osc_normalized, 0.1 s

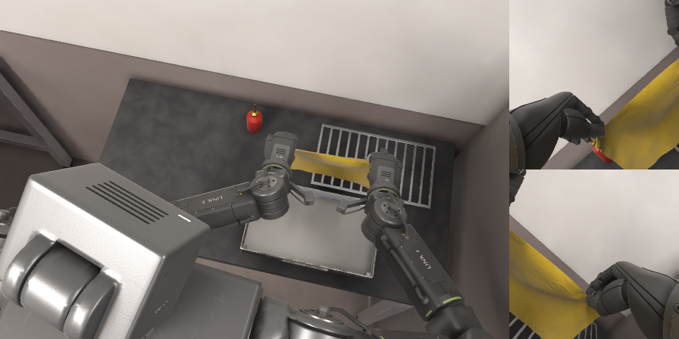R 524 -291 186, 44 3 -90, 90 6 44, 0, tips 14 38 102, 19 49 105, 4 51 104, -10 45 103, -23 47 92. L 512 -96 187, 44 3 -90, -90 -6 -44, 0, tips 14 -34 106, 20 -43 106, 2 -38 105, -10 -38 102, -23 -40 92. Base. Camera 36 -146 1199, 37 10 -92, 28 -96 1

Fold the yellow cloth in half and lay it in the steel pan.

[0.000, 0.000, 0.000, 0.000, 0.000, 0.000, 1.00, 0.000, 0.000, 0.000, 0.000, 0.000, 0.000, 0.000, 0.000, 0.000, 0.000, 0.000, 0.000, 0.000, 0.000, 0.000, 0.000, 0.000, 0.000, 0.000, 0.000, 0.000, 1.00, 0.000, 0.000, 0.000, 0.000, 0.000, 0.000, 0.000, 0.000, 0.000, 0.000, 0.000, 0.000, 0.000, 0.000, 0.000, 0.000, 0.000, 0.000]
